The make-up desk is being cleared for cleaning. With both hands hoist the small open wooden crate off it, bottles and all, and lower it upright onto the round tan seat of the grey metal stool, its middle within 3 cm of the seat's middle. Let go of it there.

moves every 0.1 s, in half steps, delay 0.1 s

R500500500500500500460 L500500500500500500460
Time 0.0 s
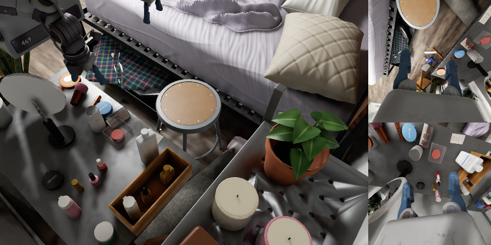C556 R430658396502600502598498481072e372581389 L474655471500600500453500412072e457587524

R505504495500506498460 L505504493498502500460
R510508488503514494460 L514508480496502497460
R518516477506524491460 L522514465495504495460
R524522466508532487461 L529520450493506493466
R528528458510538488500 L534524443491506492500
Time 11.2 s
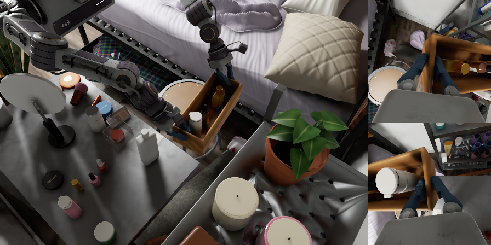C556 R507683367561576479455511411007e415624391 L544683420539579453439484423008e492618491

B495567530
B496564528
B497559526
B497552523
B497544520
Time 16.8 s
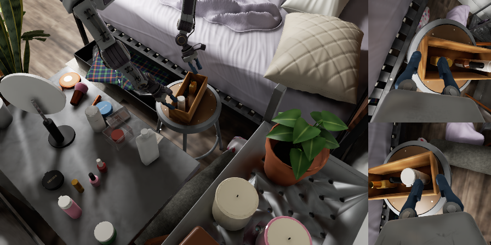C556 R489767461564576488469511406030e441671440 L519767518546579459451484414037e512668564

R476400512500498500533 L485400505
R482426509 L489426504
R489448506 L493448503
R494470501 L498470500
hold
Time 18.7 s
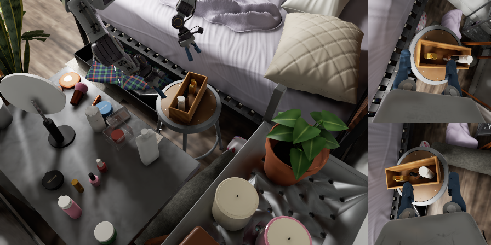C556 R483745463564576488470511405072e439656429 L516746519545579459451484415071e521653569

hold
hold
hold
hold
hold
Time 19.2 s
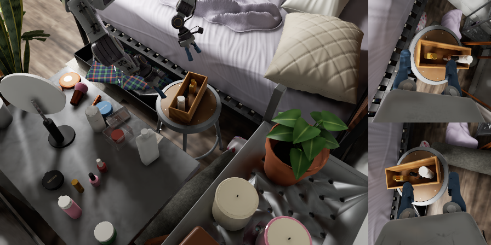C556 R483745463564576488470511405072e439656429 L516746519545579459451484415071e521653569

done
